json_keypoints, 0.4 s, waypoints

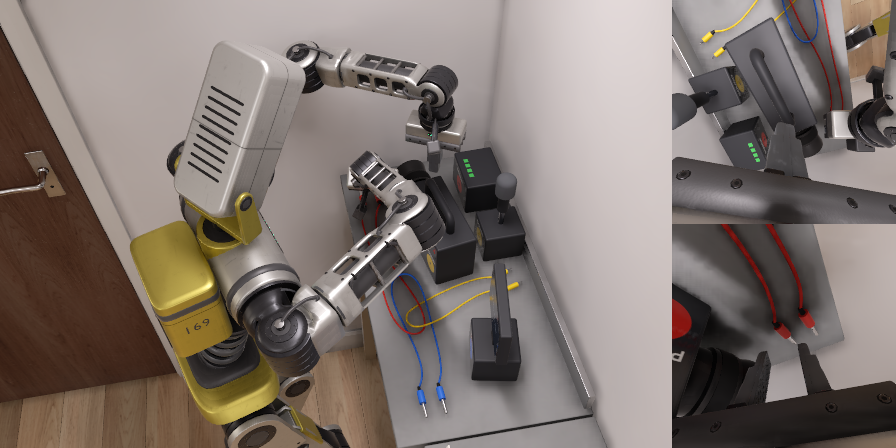R 437 218 923, 31 43 -85, -82 58 0, 34. L 499 72 1095, 0 0 -100, -67 74 0, 0. Base. Camera -77 -821 2186, 23 60 -77, 89 -44 -8
{"right": {"points": [400.0, 165.4, 1024.7, 458.8, 202.0, 923.0, 414.6, 233.1, 923.0]}, "left": {"points": [499.0, 71.4, 1215.0, 492.4, 79.0, 1095.0, 505.8, 64.1, 1095.0]}, "base": [0.0, 0.0, 0.000]}

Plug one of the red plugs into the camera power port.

{"right": {"points": [406.6, 176.3, 976.0, 465.8, 211.8, 874.2, 422.1, 243.6, 874.2]}, "left": {"points": [499.0, 71.7, 1214.3, 492.5, 79.2, 1094.3, 505.9, 64.4, 1094.3]}, "base": [-0.1, 0.0, 0.000]}
